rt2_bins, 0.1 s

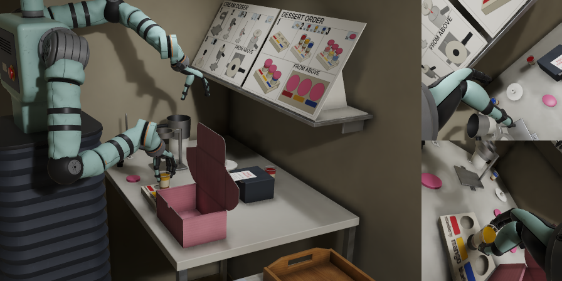R 307 -209 85, 0 0 -100, 94 35 0, 34, tips 13 14 104, 18 60 105, 3 61 105. L 497 -98 306, 0 0 -100, -100 0 0, 81, tips 13 10 103, 18 -89 104, 3 -89 105. Base. Camera -446 -1632 765, 52 79 -33, 84 -55 1

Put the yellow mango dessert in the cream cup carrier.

0 128 128 128 128 128 128 194 128 128 128 128 128 128 128 128 128 128 128 128 128 128 128 0 128 128 128 128 128 128 128 128 128 128 128 128
